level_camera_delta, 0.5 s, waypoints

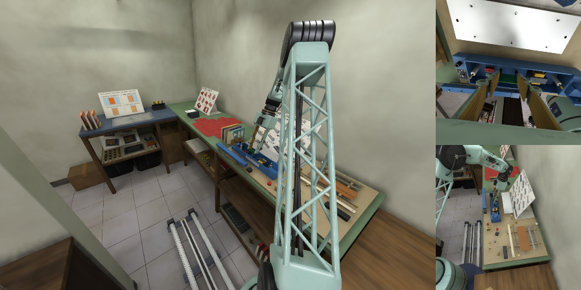R 249 552 846, -29 93 -21, 54 -2 -84, 55. Base. Camera 648, 0 53 85, 100 0 0

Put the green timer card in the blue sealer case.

R500508500500500500492 B500500500
